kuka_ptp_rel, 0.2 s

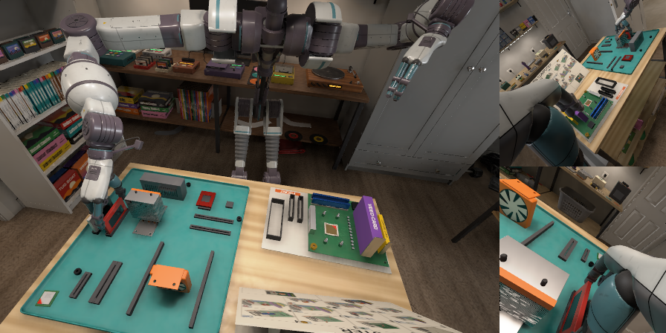R joints 92 84 -88 112 49 -48 56, 639 -510 76, 0 -1 -100, 98 -18 0, 64, tips 21 0 154, 21 114 155, 9 53 89. L joints 121 119 -71 139 119 -74 -17, 331 429 385, 0 0 -100, -77 64 0, 119, tips 21 12 152, 34 -127 155, 9 -129 155. Torso joints 478. Base. Camera 1100 -129 694, -74 6 -67, 3 100 7

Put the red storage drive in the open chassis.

R: PTP_REL {A1 0.38, A2 0.24, A3 0.57, A4 0.23, A5 0.92, A6 -0.65, A7 -0.77}
R: GRIP(49.0)
R: SET_index({index_x 0.4, index_y -1.0, index_z -0.2})
R: SET_middle({middle_x 0.0, middle_y -0.2, middle_z -2.7})
